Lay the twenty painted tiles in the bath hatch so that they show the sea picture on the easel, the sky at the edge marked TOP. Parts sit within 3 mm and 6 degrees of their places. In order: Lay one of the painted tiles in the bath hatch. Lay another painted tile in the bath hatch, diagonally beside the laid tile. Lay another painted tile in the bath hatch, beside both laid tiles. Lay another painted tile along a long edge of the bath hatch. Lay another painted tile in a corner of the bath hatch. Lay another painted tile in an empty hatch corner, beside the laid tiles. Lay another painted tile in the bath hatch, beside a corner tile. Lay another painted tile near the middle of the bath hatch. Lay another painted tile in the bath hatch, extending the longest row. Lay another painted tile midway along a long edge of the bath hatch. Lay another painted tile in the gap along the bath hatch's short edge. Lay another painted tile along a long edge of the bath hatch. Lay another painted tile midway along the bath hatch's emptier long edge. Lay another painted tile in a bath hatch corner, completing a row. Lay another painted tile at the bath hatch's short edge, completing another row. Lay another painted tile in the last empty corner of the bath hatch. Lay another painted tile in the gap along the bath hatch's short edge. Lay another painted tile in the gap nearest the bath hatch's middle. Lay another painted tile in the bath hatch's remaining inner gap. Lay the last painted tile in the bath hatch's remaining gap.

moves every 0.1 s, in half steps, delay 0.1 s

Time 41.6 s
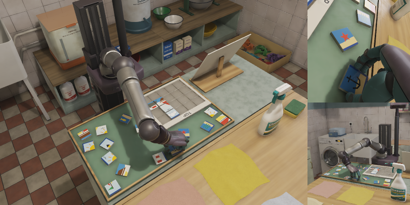C545 R512730409502600501591498542045t515516624i524576626m506576625r490540563l479539557e458669476

R498466503r500500497
R495462506500506500500m499491498r500501497l500500498
R493462512500514500500
R488462526500530500500r500501497l500500498e494416551
R482462544500548500500e489382580
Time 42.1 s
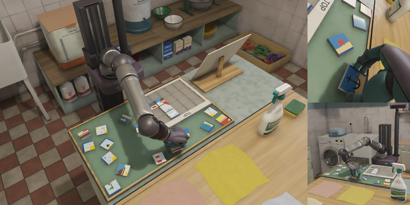C545 R512724410502600501593498537045t515516624i524576626m506576625r490541559l479540553e457661480

R474470561498566499500e483364608
R467480573498578499500r500501499l500501499e478366624
R461490584498588499500e478376637
R458496591500596500500
R454498596500602500500r499501499l500501499
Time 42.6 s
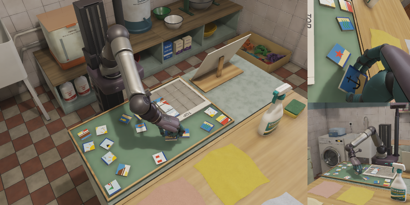C545 R507719423503600499599497487045t515516624i524576626m506576625r490542557l479541551e453634505

R453498598500604500500
R456498590498598499500
R463498578498584499500
R470500565498572499500
R475500556500564500500
